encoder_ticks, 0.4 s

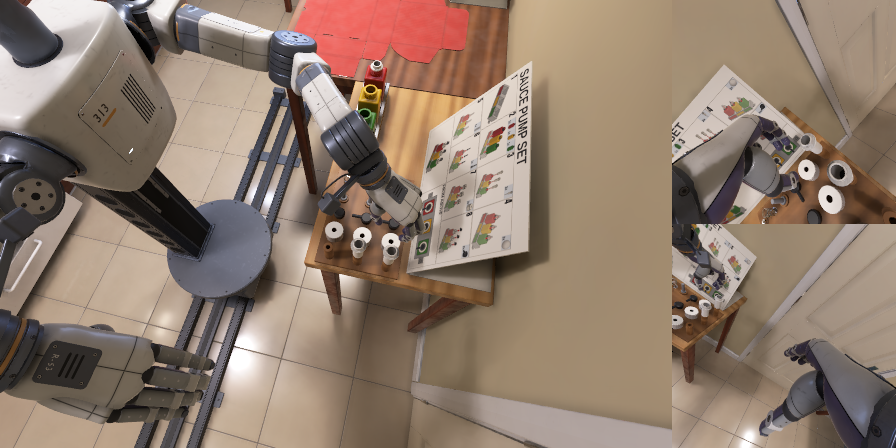R joints 17 112 13 114 106 -74 28, 431 -396 1194, 0 0 -100, 100 0 0, 96, tips 15 -12 123, 21 106 124, 4 106 125, -13 107 122, -28 104 102. L joints 80 1 -64 64 45 -79 39, 684 -80 1002, 0 0 -100, -96 28 0, 41, tips 15 -19 124, 24 -75 125, 6 -75 125, -10 -40 66, -21 -39 59. Torso joints 655. Base. Camera 656 -356 1626, -12 38 -92, 97 23 -3
2238,3320,2192,3344,3249,1206,2366,96,15,-12,123,21,106,124,4,106,125,-13,107,122,-28,104,102,2962,2057,1315,2772,2564,1147,2497,41,15,-19,124,24,-75,125,6,-75,125,-10,-40,66,-21,-39,59,655,0,0,2048

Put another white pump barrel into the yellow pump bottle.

2238,3319,2192,3346,3249,1207,2367,96,15,-12,123,21,106,124,4,106,125,-13,107,122,-28,104,102,3015,1978,1222,2637,2624,1220,2527,41,15,-19,124,24,-75,125,6,-75,125,-10,-40,65,-21,-39,59,655,0,0,2048
